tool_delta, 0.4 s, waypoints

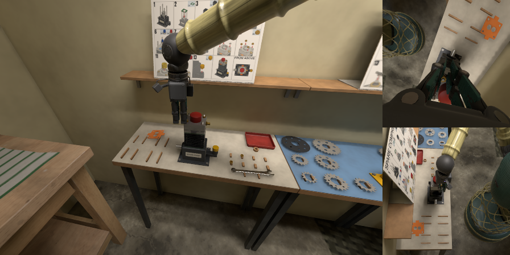R -43 287 478, 0 100 1, 5 -1 100, 12. Camera 508, 0 57 82, 100 0 0

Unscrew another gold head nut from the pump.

R491483499501501405488
